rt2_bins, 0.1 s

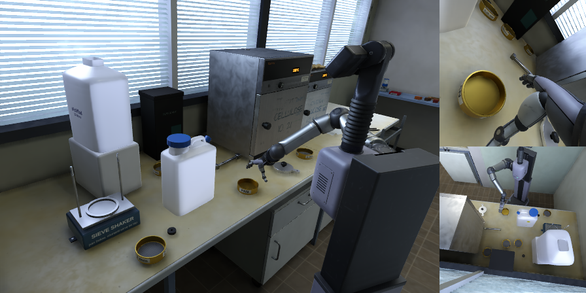R 526 42 77, 3 1 -100, 97 23 3, 81, tips 13 -31 89, 18 110 90, 3 110 91, -11 111 88. Base. Camera -535 639 769, 85 -32 -41, -33 -94 5

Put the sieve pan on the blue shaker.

0 128 136 126 129 128 127 0 128 128 128 128 128 128 128 128 128 128 128 128 128 128 128
